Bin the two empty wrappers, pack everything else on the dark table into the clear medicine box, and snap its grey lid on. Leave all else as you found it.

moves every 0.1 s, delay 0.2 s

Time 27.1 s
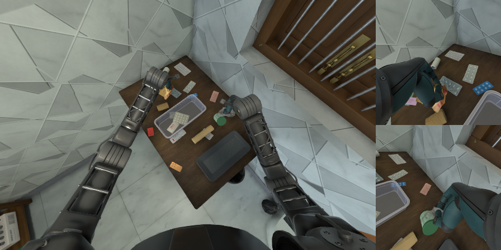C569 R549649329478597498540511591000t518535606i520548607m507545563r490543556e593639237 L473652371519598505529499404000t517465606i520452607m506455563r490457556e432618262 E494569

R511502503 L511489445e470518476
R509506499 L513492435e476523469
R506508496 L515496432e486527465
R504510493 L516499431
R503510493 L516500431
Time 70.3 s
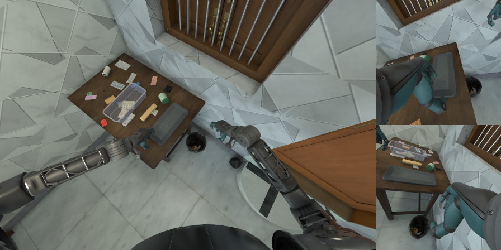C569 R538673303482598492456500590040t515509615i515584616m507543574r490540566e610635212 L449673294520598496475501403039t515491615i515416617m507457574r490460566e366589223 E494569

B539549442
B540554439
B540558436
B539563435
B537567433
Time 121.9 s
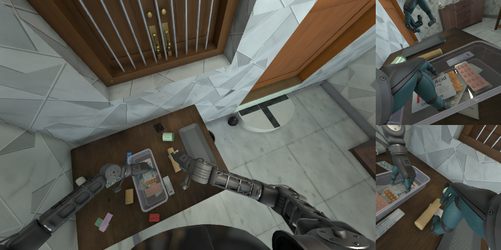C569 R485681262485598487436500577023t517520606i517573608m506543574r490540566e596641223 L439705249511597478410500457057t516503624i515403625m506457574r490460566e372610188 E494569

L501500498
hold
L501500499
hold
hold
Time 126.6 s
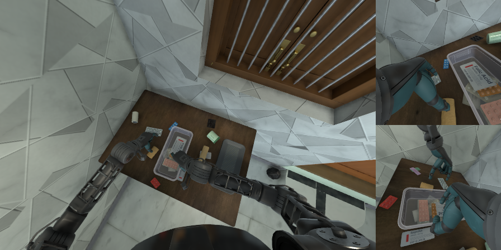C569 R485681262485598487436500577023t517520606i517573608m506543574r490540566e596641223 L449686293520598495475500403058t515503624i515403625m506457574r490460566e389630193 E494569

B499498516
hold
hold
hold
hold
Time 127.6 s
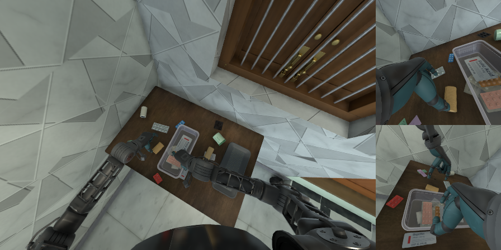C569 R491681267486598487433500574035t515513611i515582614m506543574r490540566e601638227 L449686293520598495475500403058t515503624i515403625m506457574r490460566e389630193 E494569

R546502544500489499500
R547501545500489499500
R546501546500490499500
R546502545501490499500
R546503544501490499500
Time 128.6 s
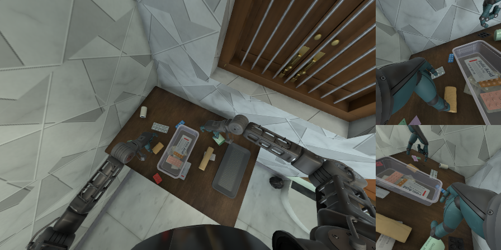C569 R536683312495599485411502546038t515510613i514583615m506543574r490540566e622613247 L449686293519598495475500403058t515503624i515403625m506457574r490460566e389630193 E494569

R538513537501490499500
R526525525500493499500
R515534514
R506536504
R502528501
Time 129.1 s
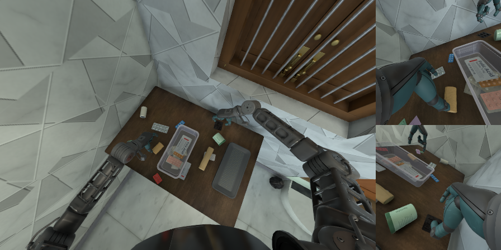C569 R552693327498599485406503533038t515510613i514583615m506543574r490540566e615615253 L449686293519598495475500403058t515503624i515403625m506457574r490460566e389630193 E494569

R500515500
R500506500501500500500
hold
hold
hold
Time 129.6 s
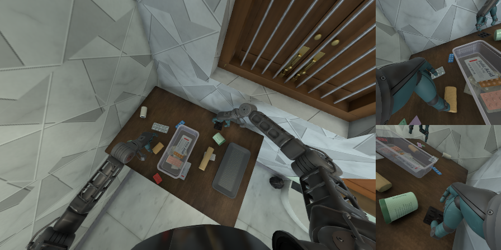C569 R553700328498599486406502533038t515510613i514583615m506543574r490540566e612619253 L449686293519598495475500403058t515503624i515403625m506457574r490460566e389630193 E494569

R499509501500499500500t500501500
R499518502500498500500
R499524501
R500522501500499500500
R500520501
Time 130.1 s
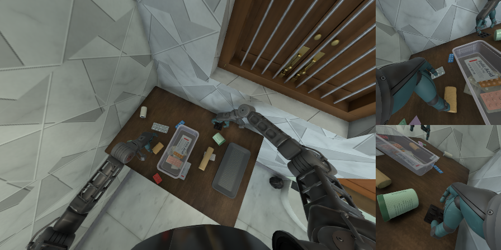C569 R553707328498599486405502532037t515511613i514583615m506543574r490540566e608621255 L449686293519598495475500403058t515503624i515403625m506457574r490460566e389630193 E494569

R500517501t500504495i501495493
R500511500t500505494
R501507499i501495495
Rt499499500i500499499
Rt500501501i501496499m500500499r500500499
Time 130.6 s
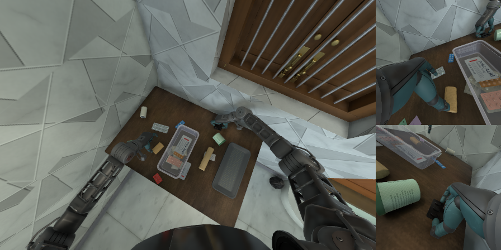C569 R553713328498599486405502531031t516515608i516579608m506543574r490540566e603624256 L449686293520598495475500403058t515503624i515403625m506457574r490460566e389630193 E494569

R500503499t500502501m500500497r500500497
Rt500503500
Rm500500497r500500497
Rm500500497r500500497
hold
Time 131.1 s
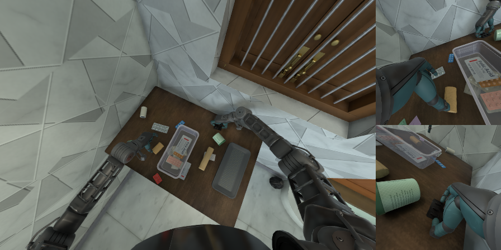C569 R553713329498599486405503531032t516515608i516579608m506543571r490540563e603624256 L449686293520598495475500403058t515503624i515403625m506457574r490460566e389630193 E494569

R500501499 L500496501
R500498498m500500499r500501499 L500488502
R500491499 L500485515t500493499i500510496
R500482499e513491499 L502488534499501500500t500489493i500513491
R501469502 L504493552499502499500t500488488i500511489
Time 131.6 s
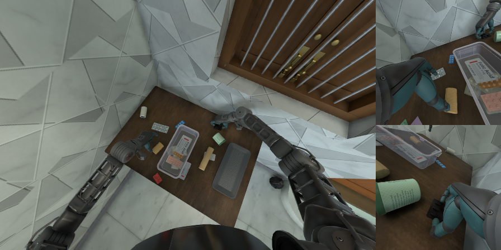C569 R553712328498599486405503531031t516515608i516578607m506544568r490541560e604623255 L449683295519598495475500403054t515501624i515407625m506457574r490460566e389630195 E494569

R501456503 L505497561499503499500t500495493
R496451499500501500500 L504506556499503499500t500497493i500502495
R489452494500503500500 L503517547499502500500t499499498
R481462490500510500500 L502528532499501500500t497498497i500500499
R475475487500521500500 L501537517t500499498
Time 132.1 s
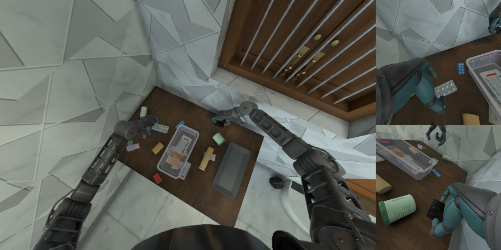C569 R551692328498599487406503533031t516515608i516578607m506543568r490541560e615615253 L450684321520598492471498404036t515489613i515419612m506457574r490460566e398634218 E494569

R468489483499529500500 L500538505
R461496479499532501500e503511483 L499532499
R457499478500532501500e493522481 L499520499
R456500478501533501500e484530480
R457501479501533500500e475534480
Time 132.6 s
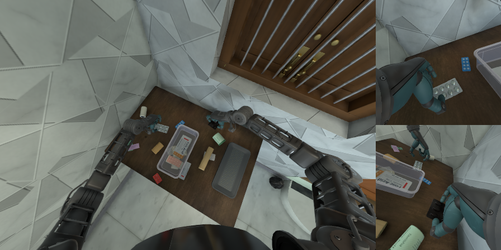C569 R532685318492599489433503574031t516515608i516578607m506543568r490541560e619617246 L451700326521597491471498404035t515487611i515419612m506457574r490460566e404636223 E494569

R458501480501533500500 L500500500
R457500480500533500500
R457501479500533500500
R457501479501534499500
R458501479501533499500
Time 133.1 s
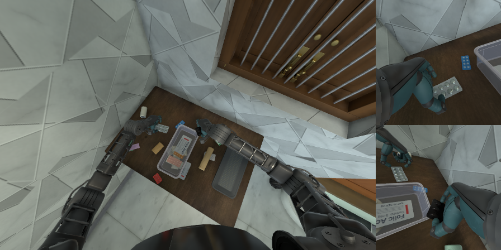C569 R511685308486599495483503599031t516515608i516578607m506543568r490541560e601636236 L451700326520598492471498404035t515487611i515419612m506457574r490460566e404636223 E494569

R457501478500533499500e437525485
R458501478500532499500e438516492
R462500481501529499500e444510496
R470499486501522499500
R482500491500514500500
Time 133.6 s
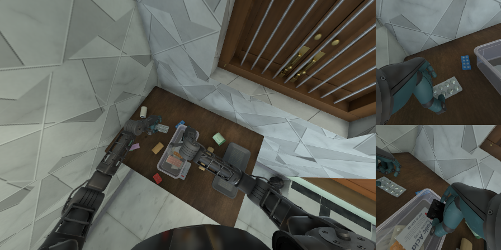C569 R492685298486599502532503595031t516515608i516578607m506543568r490541560e571646229 L451700326520598492471498404035t515487611i515419612m506457574r490460566e404636223 E494569

R492500496500506500500
R499501499
hold
R500500500500500500500
R500501500 L500502500t500501501i500499501
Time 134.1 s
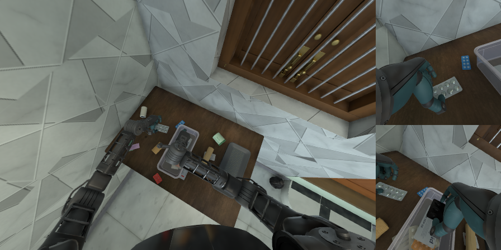C569 R487684296486599504544502590031t516515608i516578607m506543568r490541560e564647228 L451700326520598492471498404035t515487611i515419612m506457574r490460566e404636223 E494569

R500509501 L502510502
R500518501 L503518503500499500500
R501530501 L503522503
R500537501 L502522502500499500500
R500536501 L501520501
R500529500e500499501 L501517500t501495495i501505494
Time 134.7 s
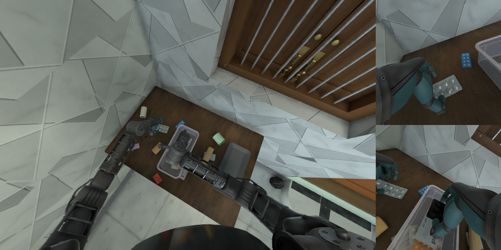C569 R487693297487599504544502590031t516515608i516578607m506543568r490541560e563647227 L452707327521598492472498404036t515488612i515418613m506457574r490460566e408637224 E494569

R501522500 L500511500
R501517500 L499509498t501495496i501505497
R500510499t500501502i500499502m500500501r500500501 Lt500496499i500505500
Rt499498506i499503508m500500504r500499504 L500505497t499498500i500501500r500500499
R500501500t499494508i499506509m500500506r500499505 Lt499497500i500503500m500500497r500500497
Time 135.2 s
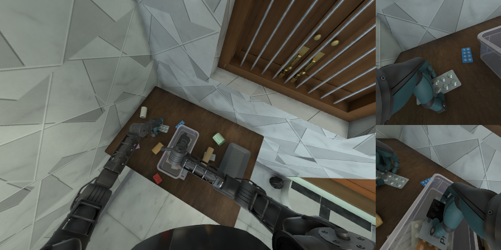C569 R487706297487599504544502590031t516515609i516578608m506543568r490541560e563647227 L452712327521598492472498404029t517484607i516422607m506457574r490460566e410638226 E494569

Ri499506507r500499505
Rt500496503 Lm500500497r500500497
Rt498498501i500501501r500500501 Lm500500497r500500497
hold
Rt500499500
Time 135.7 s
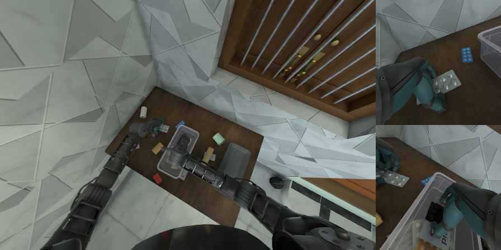C569 R487706297486599504544502590040t515509617i515585618m506543574r490540566e563647227 L452712327521598492472498404029t517484607i516422607m506457571r490459563e410638225 E494569

Lm500500498r500499499
Rt501498500
R500496499 L500504497
R500486499 L500501497
R500473499 L500495498
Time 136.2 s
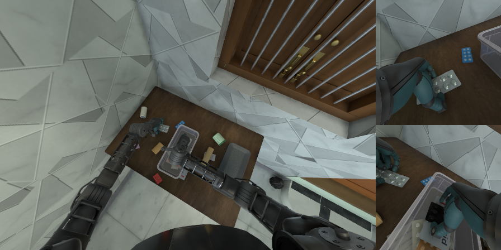C569 R487706297486599504544502590041t515508617i515585618m506543574r490540566e563647227 L452712327521598492472498404029t517484607i516422607m506456568r490459560e410638225 E494569

R500460500t500501500 L500486498
R504454500500498500500e508499504 L500472500t500497499
R513454501500495500500e518499505 L499460501
R526465500500488500500e536498503 L501452499
R537478499500479501500e556493500 L505451494
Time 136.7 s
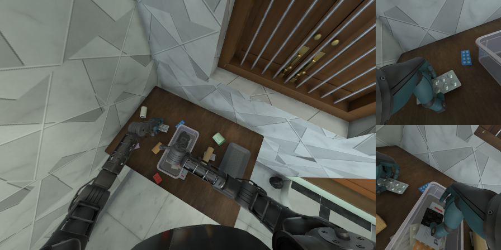C569 R488689297486599504543502590041t515508617i515585618m506543574r490540566e567647228 L452705327520598492472498404029t516484607i516422608m506457568r490459560e406637224 E494569

R546490498500472502500e573486499 L513459482500501500500
R553496499500469502500e582476498 L523470468500503500500
R556499498500469502500e584465499 L531484455499506500500
R556500498501469502500e581454501 L534493449499507500500
R555500499501469502500e575445503 L535499447499506500500
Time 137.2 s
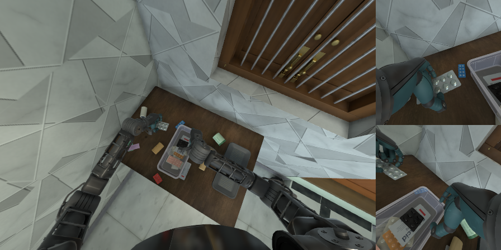C569 R509681296484599498503502600041t515508617i515585618m506543574r490540566e601638228 L458684318520598492470498405029t516483607i516422608m506457568r490459560e400636216 E494569

R555500499500470502500e567438505 L536500446500506499500
R548499499500474502500 L536500447500506499500
R538500499500480502500 L534500449500506500500
R523500500500487502500 L529500457499505500500
L521500468
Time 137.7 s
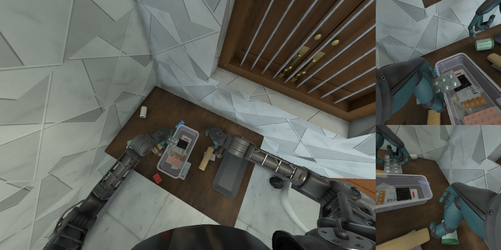C569 R535681295483598492455500589041t515508617i515585618m506543574r490540566e631611229 L475684291519598490460498408029t516483607i516422608m506457568r490459560e400638201 E494569

L512500482500502500500
L505500492
hold
hold
L501508500
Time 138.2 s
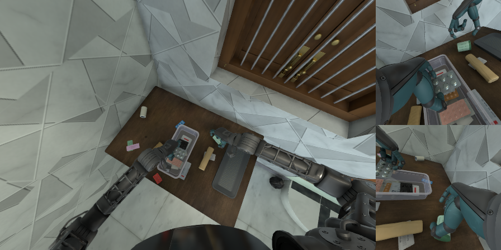C569 R539681295483598490448499585041t515508617i515585618m506543574r490540566e633608230 L483684280518598489456498410029t516483607i516422608m506457568r490459560e402639196 E494569

L502518500
L503530500
L502536500500501500500
L501535499
R500500500 L500528499
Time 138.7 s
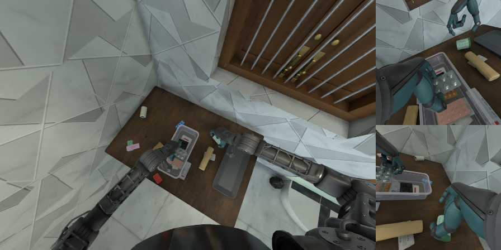C569 R539681295483598490448499585041t515508617i515585618m506543574r490540566e633608230 L484694280518598488456498410029t516483607i516422608m506457568r490459560e404640196 E494569

L500521500
L500517500t500498500i500502499
L500510500t500499500i500501500
L500505500t500501500i500499502
Lt499503502i499497506
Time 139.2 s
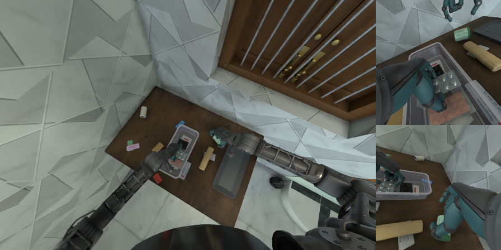C569 R539681295483598490448499585041t515508617i515585618m506543574r490540566e633608230 L484704280518598488455498411029t516483607i516422608m506457568r490459560e406641196 E494569

Lt499506504i500495508
Lt499505505i500497504m500500503r500501503
Lm500500505r500501504
Lt500501503m500500505r500501504
Li499499500r500500503
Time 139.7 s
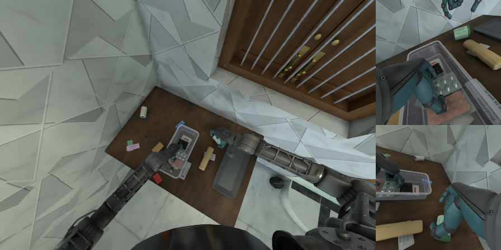C569 R539681295483598490448499585041t515508617i515585618m506543574r490540566e633608230 L484705280518598488455498411037t515489612i516417615m506457569r490459562e406641196 E494569

Lm500500502
L500494500
L500485500
L500471501
L499459501
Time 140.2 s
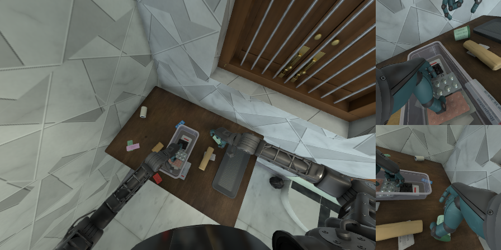C569 R539681295483598490448499585041t515508617i515585618m506543574r490540566e633608230 L484701280518598488455498411038t515490614i515417615m506457574r490459566e405641196 E494569

L494455502500496500500t501495493i501505493
L485461503500490500500
L474475504500482500500t501496494i501504494
L465488506500474500500t500496497i500503498
L459496507500469500500t500497500m500500499r500500499
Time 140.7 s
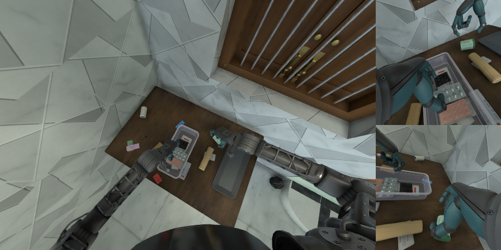C569 R539681295483598490448499585041t515508617i515585618m506543574r490540566e633608230 L479684281520598491467498406030t516485607i516422608m506457574r490459566e402639192 E494569

L458499507500468500500t500498500i500502500m500499500r499500500
L457500508500468501500t500498500i500502500m500500499
L457501508500468501500t500500499i500501500m500500501r500500501
L457501508500468501500
L457501508500468501500t500501500i500499500
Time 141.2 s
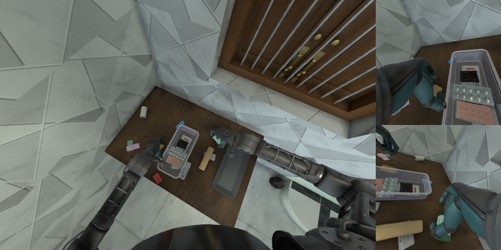C569 R539681295483598490448499585041t515508617i515585618m506543574r490540566e633608230 L458683285522598502521498402025t516481606i516425608m506456574r490460566e409639179 E494569

L457501508500468501500
L457501508500468501500e526507499
L457501508500468501500e525508504
L457500509500468501500e525509510
L458500509500468501500e522510515
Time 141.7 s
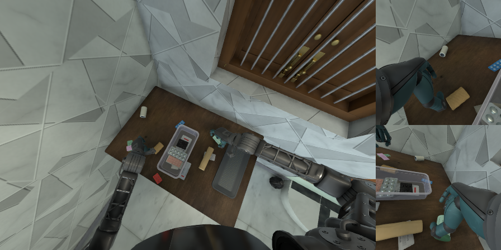C569 R539681295483598490448499585041t515508617i515585618m506543574r490540566e633608230 L436683289517598513569498428026t516482606i516424608m506456575r490459566e421643176 E494569

L459500509500468501500e508507522
L459501509500468501500e502506526
L458500509500468501500e494504529
L462503508500468501500e499504530
L466507507500470501500e496503530
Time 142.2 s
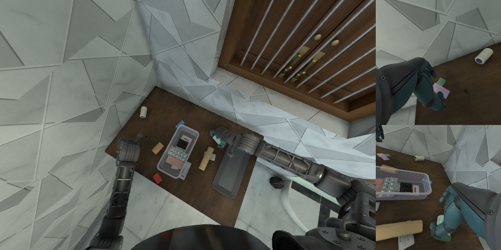C569 R539681295483598490448499585041t515508617i515585618m506543574r490540566e633608230 L415683294508598521597498475026t516482606i516424608m506456575r490459566e426646186 E494569

L474517505500477501500e496501523
L481530504500488501500e494500513
L489537501e498500504
L496535500e501500501
L499523500
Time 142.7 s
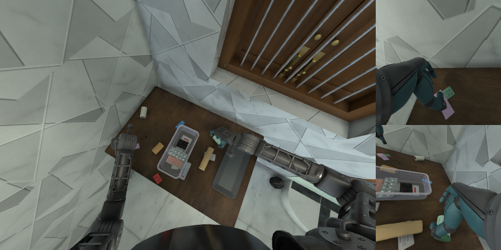C569 R539681295483598490448499585041t515508617i515585618m506543574r490540566e633608230 L402694296500598522600499508026t516482606i516424608m506456575r490459566e424647196 E494569

L500510500
L500502500
hold
hold
L500505502500496500500
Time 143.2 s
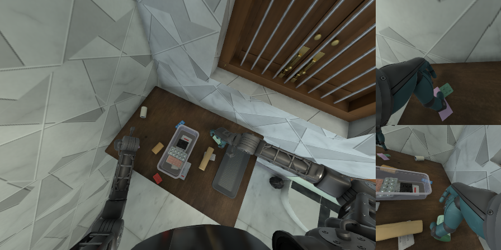C569 R539681295483598490448499585041t515508617i515585618m506543574r490540566e633608230 L402700296500598522600499507026t516482606i516424608m506456575r490459566e424647196 E494569

L499511504500491500500e501501514
L498517506500487500500e498500520
L497518507500487500500e498500521
L497518505500492500500e498499515
L499517502e497499508
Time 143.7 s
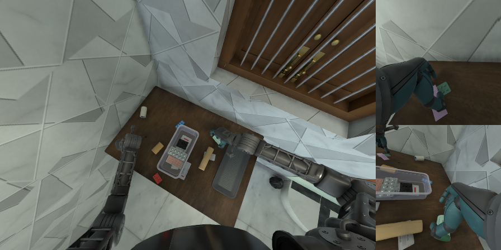C569 R539681295483598490448499585041t515508617i515585618m506543574r490540566e633608230 L401705298496598522598499522026t516482606i516424608m506456575r490459566e424647202 E494569

L499515499e495498504
L500513499t501495500i501505500e495498503
L500509500e496499503
L500505500i501505500e498500502
L500503500i500505500
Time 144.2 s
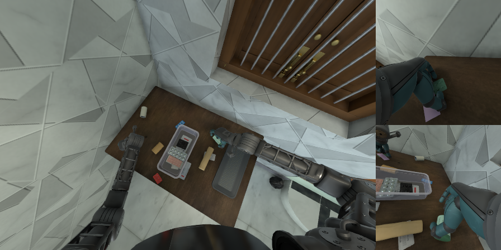C569 R539681295483598490448499585041t515508617i515585618m506543574r490540566e633608230 L400712299496598522597499524021t517479606i517428607m506456575r490459566e423646205 E494569

L500503499i500505500
L500503499i500504500
Li500501500m500500499r500500499
Li500501499m500500497r500500497
Lt500499499i500502499
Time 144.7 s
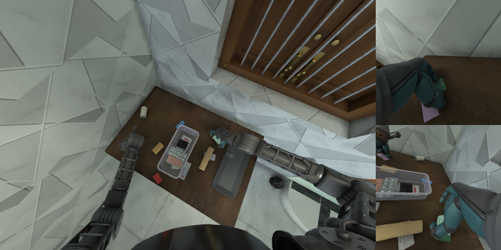C569 R539681295483598490448499585041t515508617i515585618m506543574r490540566e633608230 L400712299496597522597498524018t517478606i517432608m506456574r490459566e422646205 E494569

Lm500500497r500500497
L500501499t500499500m500500497r500500497
L500497499
L499494501499499502500
L497492503498500506500m500500498r500499499
L497492506498500510500
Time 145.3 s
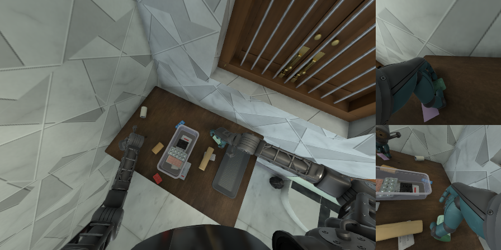C569 R539681295483598490448499585041t515508617i515585618m506543574r490540566e633608230 L400712299496598522597499524018t517477607i517431607m506456569r490459561e422646205 E494569

L496492507497500512500m500500499
L497492507497500512500
L496492507497500512500
L496493506498500511500
L497495505498500509500
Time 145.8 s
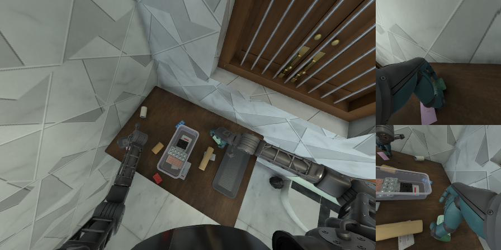C569 R539681295483598490448499585041t515508617i515585618m506543574r490540566e633608230 L398708302479596517596516524018t517477607i517431607m506456568r490458560e423646211 E494569

L498496504498500506500
L499498502499500503500
hold
hold
hold
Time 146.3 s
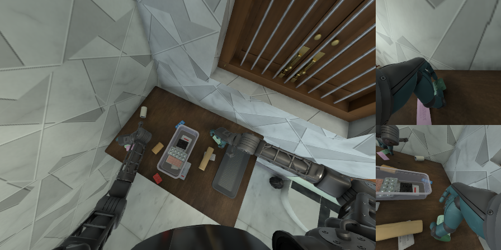C569 R539681295483598490448499585041t515508617i515585618m506543574r490540566e633608230 L396706304468594515593528524018t517477607i517431607m506456568r490458560e424645214 E494569

R508501506500498500500t500498503i500504505 L500497500
R516503513500496500500t500488508i500511508 L500493500
R528507522500494500500t498489506 L500486501
R532511526500493500500t501492503i500507502 L500479501500502500500
R525517520t501497500 L499471500500511500500e481498483
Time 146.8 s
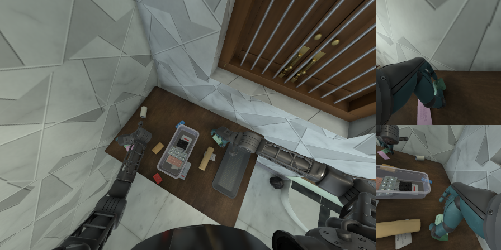C569 R543682298483598490445500583054t515500624i515595625m506543574r490540566e634604232 L396704304468594515593528524018t517477607i517431607m506456568r490458560e424645214 E494569

R512520510500498500500t501498500 L499469499500521500500e469495471
R501515500 L500470496499529500500
L505473497499531500500
R501500501 L518477498499532499500
L529484497498532498500
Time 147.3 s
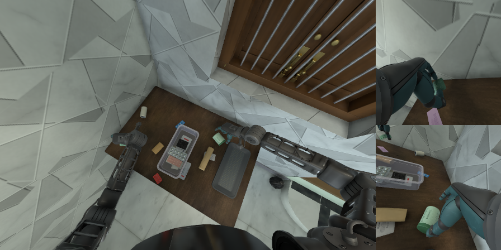C569 R551689304484598488440500580061t515495624i515599626m506543574r490540566e634604234 L397689303475594524595528489018t517477607i517431607m506456568r490458560e410643201 E494569

L542491495496532497500e475486481
L551496494495531497500e480488489
L558499495495531497500e484491494
L559500495494532497500
L559500495494532497500
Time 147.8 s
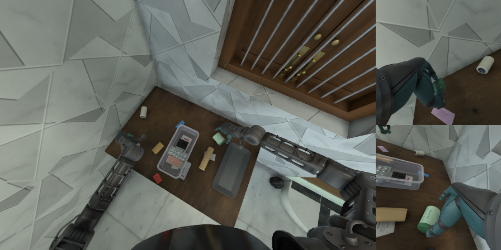C569 R551689304484598489440500580061t515495624i515599626m506543574r490540566e633604234 L419684301493596527576523439018t517477607i517431607m506456568r490458560e398636192 E494569

L559499495494531497500
L560499496495531496500e492495513
L560500496494531496500
L559500496494532497500t499498499i500503500
L560500496494532497500
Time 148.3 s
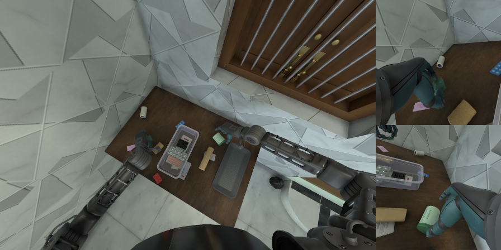C569 R551689304484598489440500580061t515495624i515599626m506543574r490540566e633604234 L450684298509598516534512407018t517477607i517431607m506456568r490458560e395634196 E494569

L560500496495532496500
L560499497494531496500e505500535
L559500497494531497500e509500540
L557499498495529497500
L546500498496524497500
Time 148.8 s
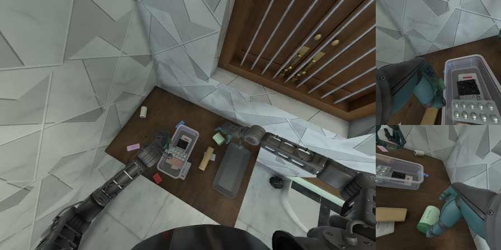C569 R551689304484598489440500580061t515495624i515599626m506543574r490540566e633604234 L477684295518598500485503401018t516477607i517431608m506456568r490458560e397635211 E494569

L533500498496517498500
L516500500498509499500
L506500501
hold
hold
